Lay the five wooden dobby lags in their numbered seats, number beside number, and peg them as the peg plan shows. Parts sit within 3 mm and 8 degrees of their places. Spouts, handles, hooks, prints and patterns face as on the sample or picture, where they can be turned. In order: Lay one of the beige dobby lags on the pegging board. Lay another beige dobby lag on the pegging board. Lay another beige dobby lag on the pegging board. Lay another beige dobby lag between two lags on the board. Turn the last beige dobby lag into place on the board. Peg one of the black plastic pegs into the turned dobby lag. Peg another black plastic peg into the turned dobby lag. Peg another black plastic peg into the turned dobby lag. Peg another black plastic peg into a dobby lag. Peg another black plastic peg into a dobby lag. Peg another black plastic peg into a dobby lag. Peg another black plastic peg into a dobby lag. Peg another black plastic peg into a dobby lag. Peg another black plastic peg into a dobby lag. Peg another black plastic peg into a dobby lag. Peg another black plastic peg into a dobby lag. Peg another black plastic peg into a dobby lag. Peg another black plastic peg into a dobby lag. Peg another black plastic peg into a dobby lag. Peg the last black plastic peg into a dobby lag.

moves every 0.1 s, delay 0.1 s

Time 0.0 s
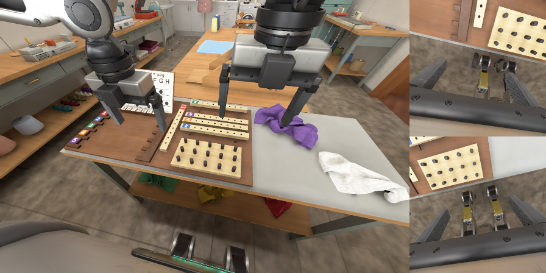C548 R525546304500600500598500479110e592506283 L460562316500600500598500479110e398490284 E512548

hold
B500500502
B500500507
B500500514
B500500521
B500500528
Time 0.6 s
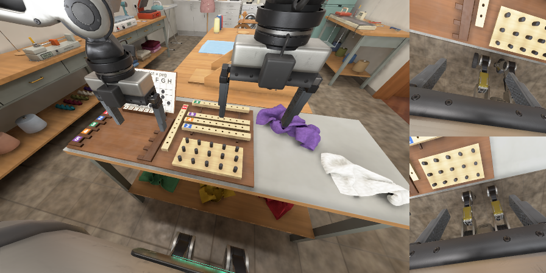C548 R525546304500600500598500479110e592506283 L460562316500600500598500479110e398490284 E512548

B500500534
R499500500 L499500500 B500500540
B500500547
B500500553
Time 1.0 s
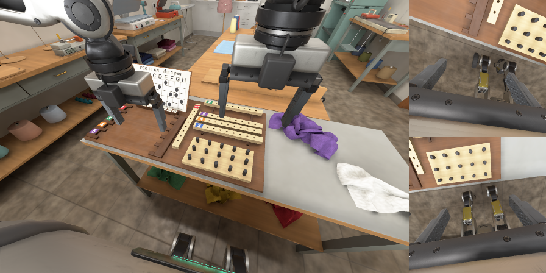C548 R525546304500600500598500479110e592506283 L460562316500600500598500479110e397490284 E512548

B500500558
B500500563
B500500567
B500500571
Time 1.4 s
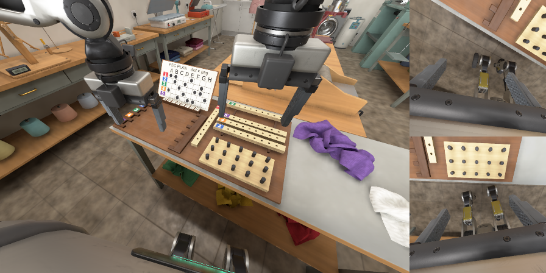C548 R524546304500600500598500479110e592506283 L460562316500600500598500479110e397490284 E512548

L499500499 B500500575
B500500578
R499500500 B500500581
B500500583
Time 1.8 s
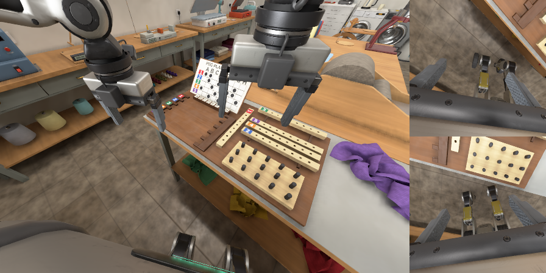C548 R524546304500600500598500479110e592506283 L460562315500600500598500479110e397490284 E512548

B500500584
B500500584
B500500585
B500500585
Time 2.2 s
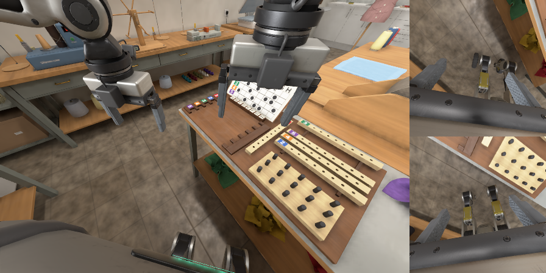C548 R524546304500600500598500479110e592506283 L460562315500600500598500479110e397490284 E512548

B500500584
B500500582
B500500580
B500500578
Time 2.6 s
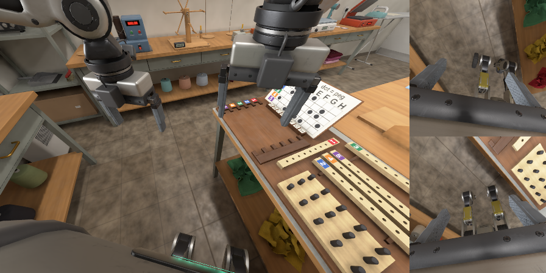C548 R524546304500600500598500479110e592506283 L460562315500600500598500479110e397490284 E512548

B500500574
B500500570
B500500566
L501500500 B500500562
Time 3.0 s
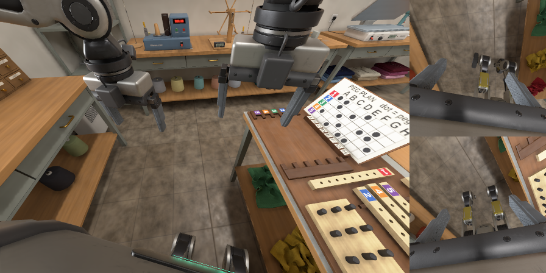C548 R524546304500600500598500479110e592506283 L460562315500600500598500479110e397490284 E512548

B500500557
R501500500 B500500552
B500500546
B500500539
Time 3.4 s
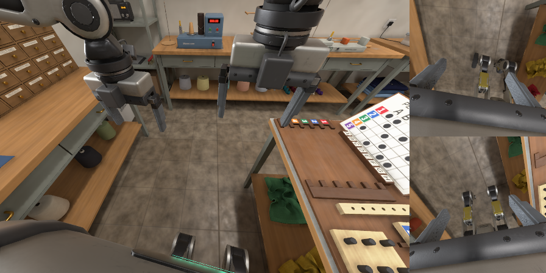C548 R524546304500600500598500479110e592506283 L460562315500600500598500479110e397490284 E512548

B500500533
B500500527
B500500520
L501500501 B500500512
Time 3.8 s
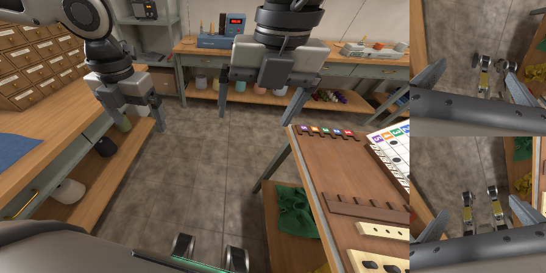C548 R524546304500600500598500479110e592506283 L460562315500600500598500479110e397490284 E512548

R501500500 B500500505
B504500501
B512500500
B522500500
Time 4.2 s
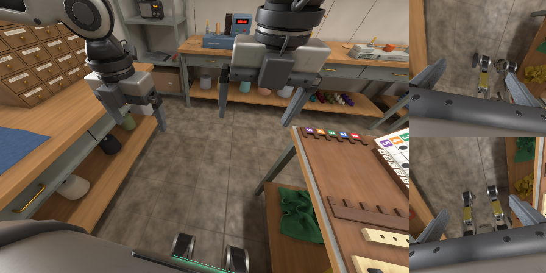C548 R525546304500600500598500479110e592506284 L460562316500600500598500479110e398490285 E512548

B531500500
B540500500
B548500500
B555500500
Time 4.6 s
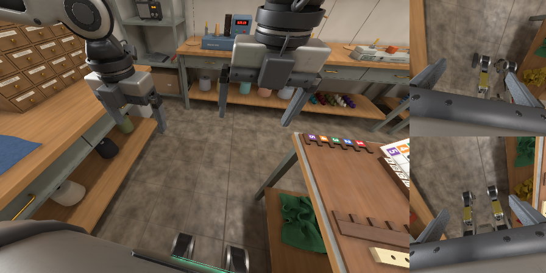C548 R525546304500600500598500479110e592506284 L460562316500600500598500479110e398490285 E512548

B561500500
B565500500
B567500500
B568500500
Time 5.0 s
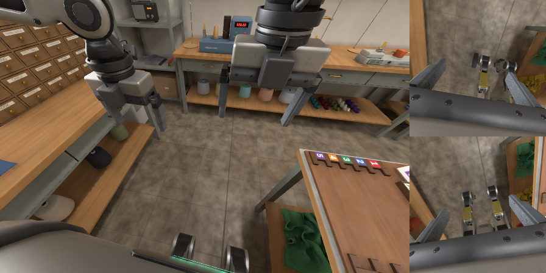C548 R525546304500600500598500479110e592506283 L460562316500600500598500479110e398490285 E512548

B568500500
B567500500
B564500500
B560500500
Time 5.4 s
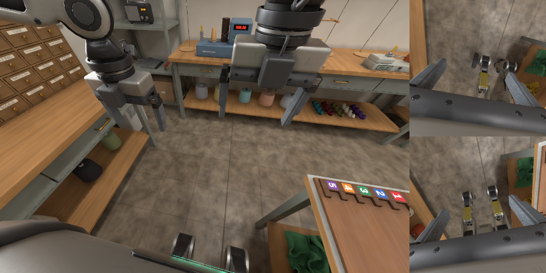C548 R525546304500600500598500479110e592506283 L460562316500600500598500479110e398490284 E512548

B554500501
B547500501
B538500500
B530500499
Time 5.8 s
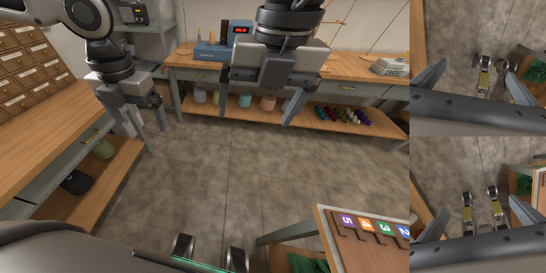C548 R525547304500600500598500479110e592506283 L460562316500600500598500479110e398489284 E512548

B521500500
B511500500
B503500498
B499500490
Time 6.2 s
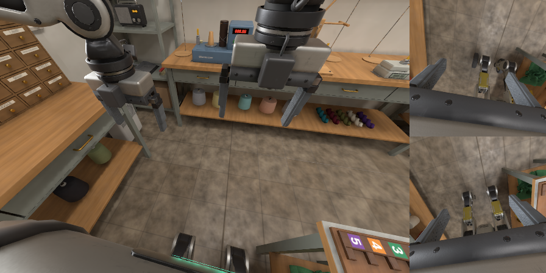C548 R525547304500600500598500479110e592506283 L460562316500600500598500479110e398489284 E512548

B499500479
R501500500 B500500467
L501500501 B501500457
L501500500 B501500447
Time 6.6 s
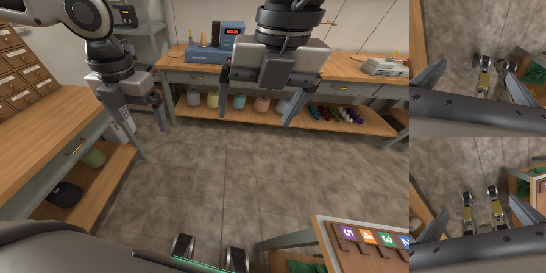C548 R525546304500600500598500479110e592506283 L460562316500600500598500479110e398490284 E512548

R501500500 L501500500 B500500439
B500500432
B500500427
B500500424
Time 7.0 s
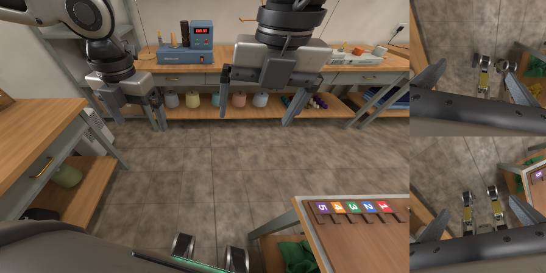C548 R525546304500600500598500479110e592506283 L460562316500600500598500479110e398489285 E512548

B500500422
B500500421
B500500423
B500500426
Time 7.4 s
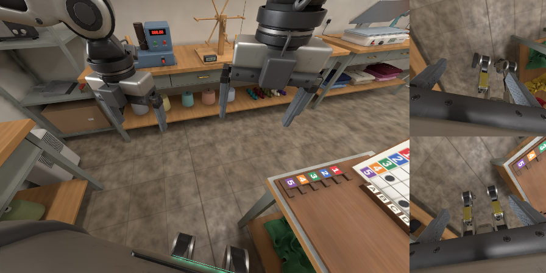C548 R525546304500600500598500479110e592506283 L460562316500600500598500479110e398489285 E512548

B500500430
B500500436
B500500444
B500500453
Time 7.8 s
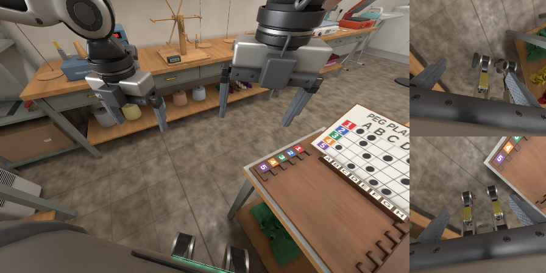C548 R525546304500600500598500479110e592506283 L460562316500600500598500479110e398489285 E512548

B500500463
B500500474
R499500500 B500500485
L499500499
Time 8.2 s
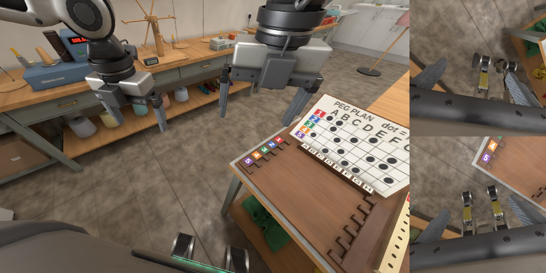C548 R525546304500600500598500479110e592506283 L460562316500600500598500479110e398489285 E512548

hold
L499500500
hold
hold
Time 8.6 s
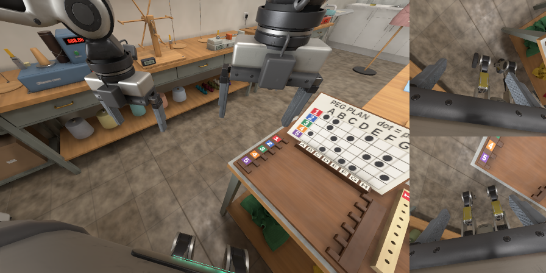C548 R525546304500600500598500479110e592506283 L460562316500600500598500479110e398490284 E512548

hold
R500504500e500504500 L500504500e500504500
R500512500e500512500 L500512500e500512500
R500520500e500519500 L500520500e500519500
R500522500e500522500 L500522500e500522500
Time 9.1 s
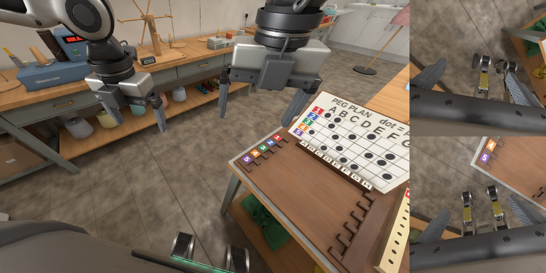C548 R525547304500600500598500479110e592505283 L460563316500600500598500479110e398488285 E512548

R500520500e500521500 L500521500e500521500
R500515500e500517500 L500515500e500517499
R500507500 L500507500e500509499
hold
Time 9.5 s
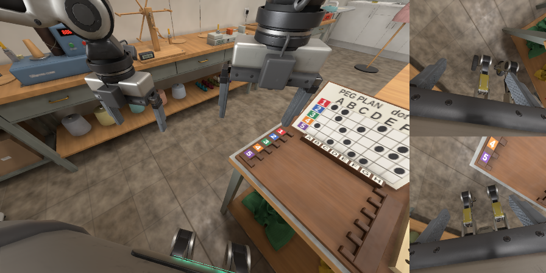C548 R525546304500600500598500479110e592506283 L460562316500600500598500479110e398489284 E512548

R500500500
hold
hold
E498499
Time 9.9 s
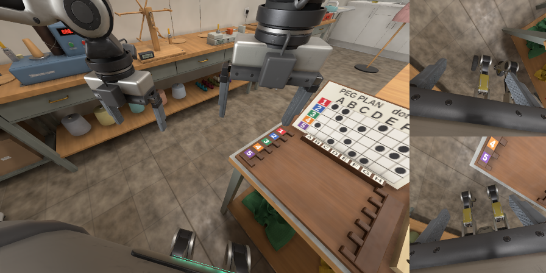C548 R525546304500600500598500479110e592506283 L460562316500600500598500479110e398489284 E512548

E482494
E454485
E419474
E390465
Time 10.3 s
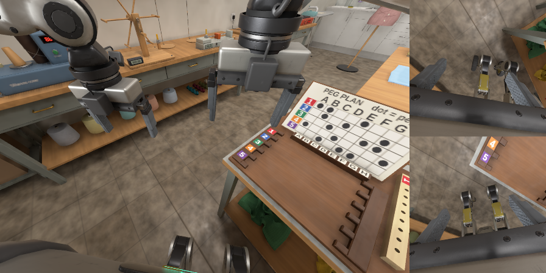C546 R517547305500600500599500489110e586507292 L452563310500600500599500490110e393490273 E506546

E374460
E374460
E390465
E421475
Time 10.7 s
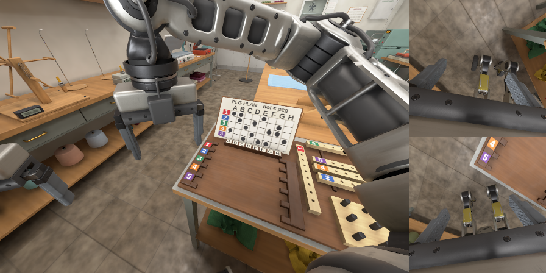C537 R478550302500600500592500540110e545510325 L419566274500600500591500541110e387493212 E476537

hold
hold
hold
hold
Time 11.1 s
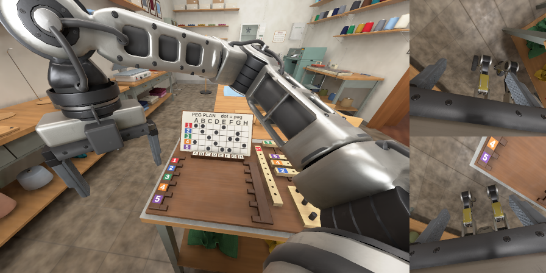C533 R464551296500600500581500558110e524511332 L412567256500600500581500559110e393495188 E464533

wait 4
R501500502500501500500
R503500506500503501500
R505500512499506501500
R507500517499509501500
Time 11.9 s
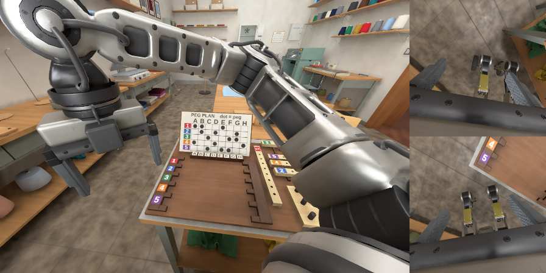C533 R464551297499600500582500557110e525512332 L412567255500600500581500559110e393495188 E464533

R510501521499512501500
R513502525499514502500
R517502528499516502500
R520503531499518502500
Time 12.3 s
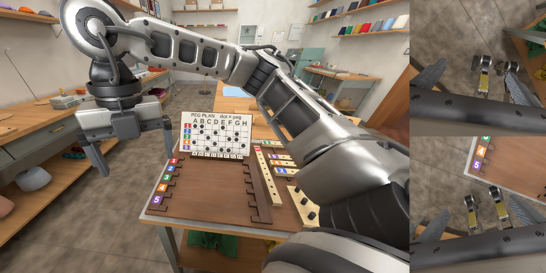C533 R468552305497600499591503542110e534514335 L412567255500600500581500559110e393495188 E464533

R524504534499521502500
R529505536499523502500
R533506536498524502500
R537508535498526501500
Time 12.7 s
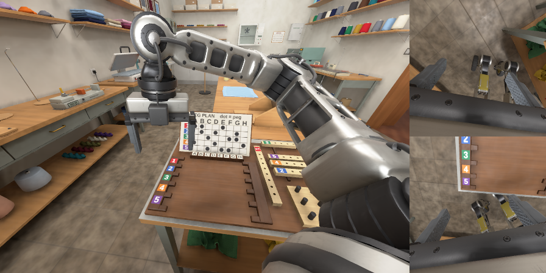C533 R479553320493600499599507513110e550518337 L412567255500600500581500559110e393495188 E464533

R542510534498527501500
R546511532498528501500
R550511529499529500500
R553513526499529499500
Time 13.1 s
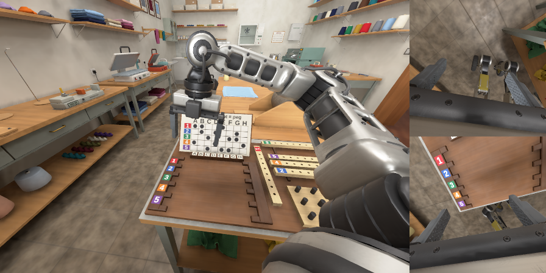C533 R496557334490599498596509473110e571524333 L411567255500600500581500559110e393495188 E464533

R555514521498529499500
R556514517498530499500
R556513512498529499500
R556513507498528498500
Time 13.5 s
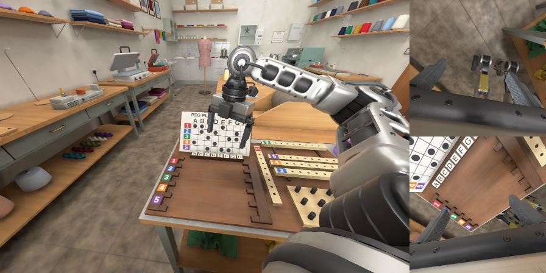C533 R520563344491600500574507434110e590530323 L411567255500600500581500559110e393495188 E464533

R555513502499528498500
R552513499499527498500
R549511495498524498500
R546510493498523497500
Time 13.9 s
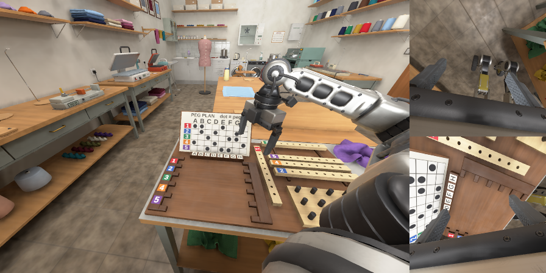C533 R544569345493600501541504409110e605535307 L411567255500600500581500559110e393495188 E464533

R542509491499521497500
R537507490499519497500
R532506489499517498500
R527505490499514498500
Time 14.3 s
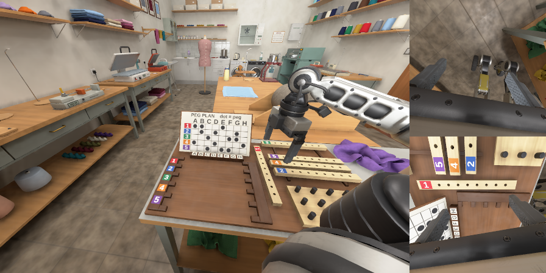C533 R562573342497600501510501401110e613537292 L411567255500600500581500559110e393495188 E464533

R522504491499511498500
R517503493500509498500
R512502494500506499500
R506501497500503499500
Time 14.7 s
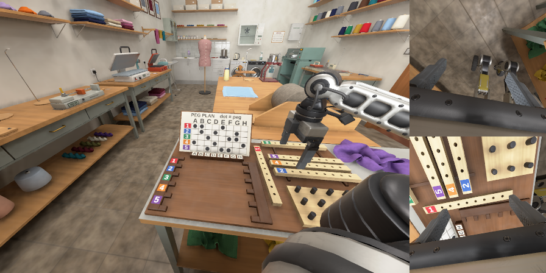C533 R572575338499600500492500400110e616538283 L411567255500600500581500559110e393495188 E464533

R502501499
hold
R500500500
hold
R501500500500501500460
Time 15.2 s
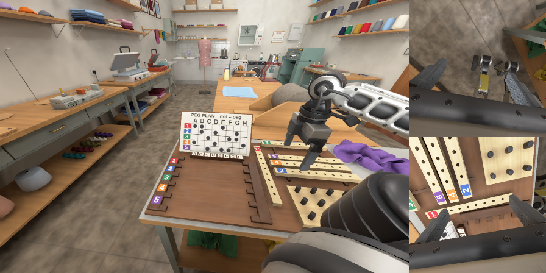C533 R574575337500600500489500401110e617538282 L411567255500600500581500559110e393495188 E464533

R508504501500501500460e502494493
R518510503500500500460e504491487
R529516504500500501466e503492482
R538521505e503497481
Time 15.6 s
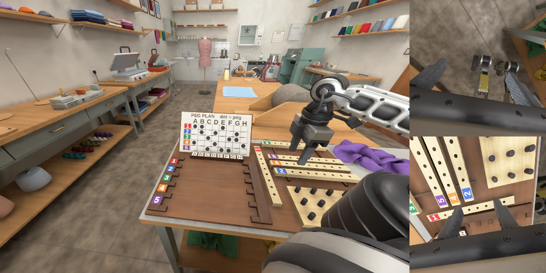C533 R577577337500600500488500401050e617536279 L411568255500600500581500559110e393495188 E464533

R543524506500500500500e502499485
R544525507e502502488
R542525506
R537525505
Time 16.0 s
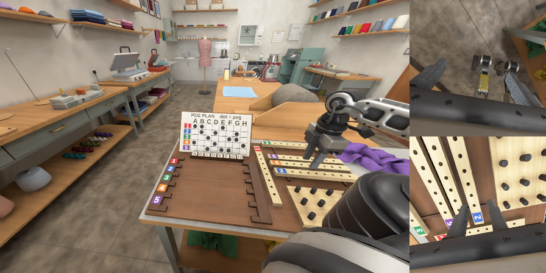C533 R595587340500600500489500401036e618535272 L411567255500600500581500559110e393495188 E464533

R526523504
R514519502
R505511501
hold
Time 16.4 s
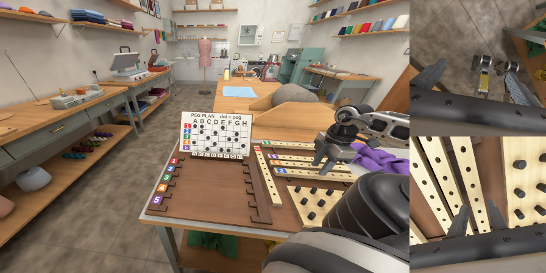C533 R607597341499600500489500401036e618535271 L411567255500600500581500559110e393495188 E464533

R500500500
hold
R500501500
R500505500
R500510500
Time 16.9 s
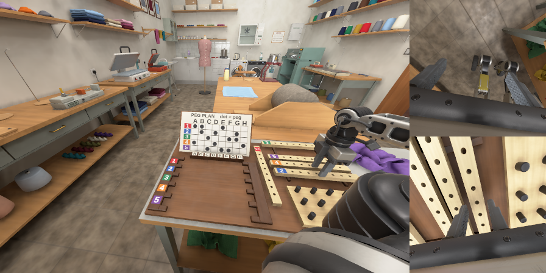C533 R607598341500600500489500401036e618535271 L411567255500600500581500559110e393495188 E464533

R499515500e499505501
R500516500
R500511500
hold
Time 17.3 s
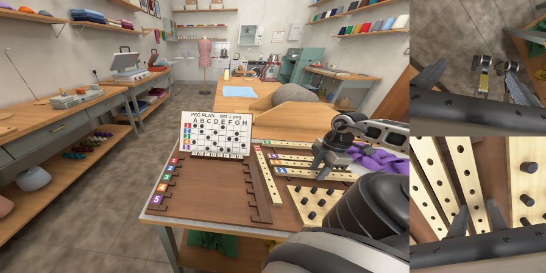C533 R607603341500600500488500401036e618536271 L412567255500600500581500559110e393494188 E464533

hold
R500499500500500500464
hold
R500500500
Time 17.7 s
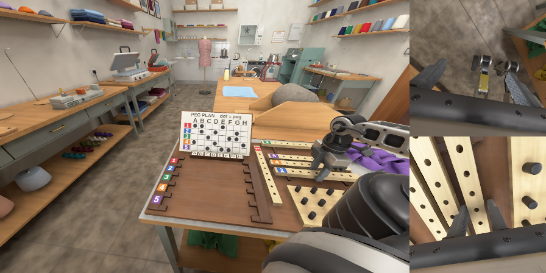C533 R607604341500600500489500401027e618536271 L411567255500600500581500559110e393494188 E464533

hold
R500498500
R500490500
R497480500
R485474501
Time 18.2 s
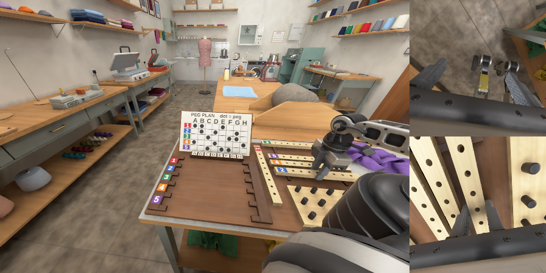C533 R607602341500600500488500401028e618536271 L411567255500600500581500559110e393494188 E464533

R472475501e500498506
R458484502e499501512
R450494503e497502519
R447500503e496501524
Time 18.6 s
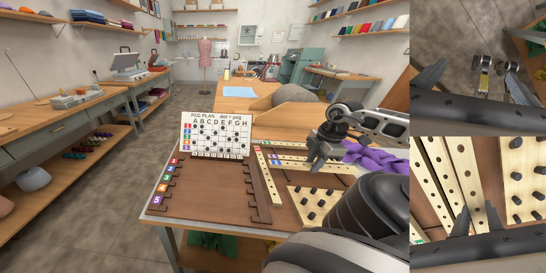C533 R596594342500600500488500401028e618536274 L411568255500600500581500559110e393495188 E464533

R447501503e494500528
R446500502e492500532
R446500502e489501535
R447500503
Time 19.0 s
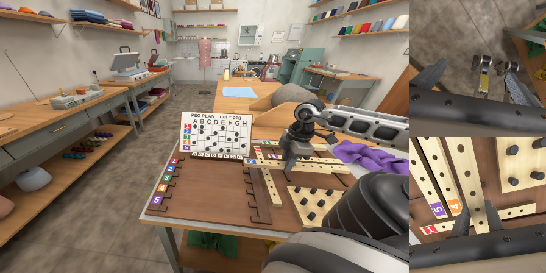C533 R573594343500600500488500401028e616536286 L411568255500600500581500559110e393495188 E464533

R447499503
R447499503
R446500502
R446500503
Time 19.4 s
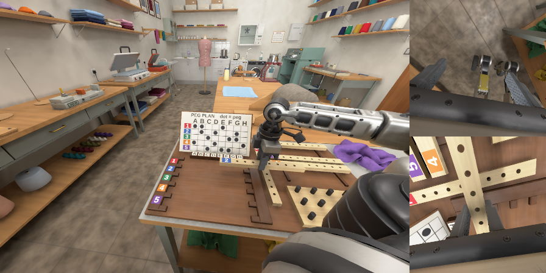C533 R550593344500600500488500401028e608536303 L412567255500600500581500559110e393495188 E464533

R447500503
R447499503
R447500503
R450504502e460499531
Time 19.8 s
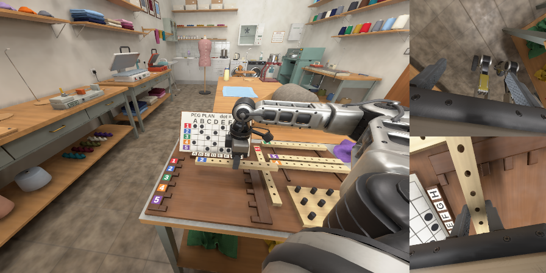C533 R526593346500600500488500401028e594536320 L411567255500600500581500559110e393495188 E464533

R457510502
R472515501
R487519500
R497513500
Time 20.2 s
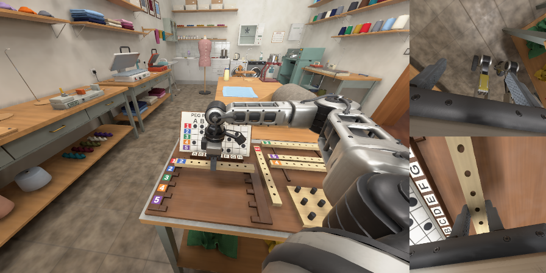C533 R509598346500600500489500401028e579537331 L412568255500600500581500559110e393495188 E464533

R500505500
hold
hold
R500504500
